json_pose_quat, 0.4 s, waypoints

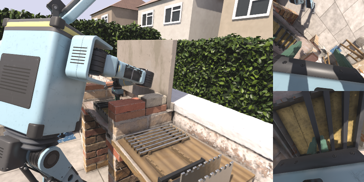R 486 -106 80, 0 0 -100, 57 82 0, 14. L 342 308 400, 0 0 -100, 0 100 0, 110. Base. Camera -538 -707 506, 89 39 -26, 41 -91 5
{"right": {"position": [0.486, -0.106, 0.080], "rotation": [0.000, -0.298, -0.955, 0.000], "gripper": 0.014}, "left": {"position": [0.342, 0.308, 0.400], "rotation": [0.001, 0.001, -1.000, 0.000], "gripper": 0.110}, "base": [0.000, 0.000, 0.000]}

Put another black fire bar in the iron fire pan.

{"right": {"position": [0.486, -0.107, 0.076], "rotation": [0.001, -0.298, -0.955, 0.000], "gripper": 0.000}}
